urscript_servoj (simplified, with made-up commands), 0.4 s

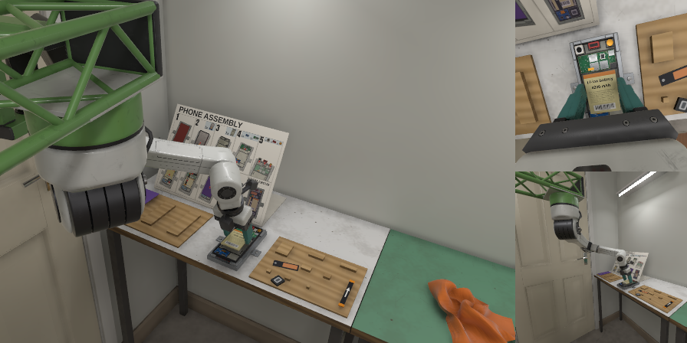R joints -46 76 107 104 -55 -65 125, 802 -71 850, 33 -7 -94, -21 -98 0, 57. Torso joints 464. Base. Camera -99 -337 1597, 84 21 -50, 27 -96 6
servoj([-0.8108, 1.3217, 1.8697, 1.8115, -0.9657, -1.1393, 2.1830])
rq_move(100)
set_torso([0.464])
set_base([0.000, 0.000, 0.0000])

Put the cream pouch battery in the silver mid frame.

servoj([-0.8098, 1.3158, 1.8748, 1.8099, -0.9478, -1.1397, 2.1702])
rq_move(107)
set_base([0.000, 0.000, 0.0004])
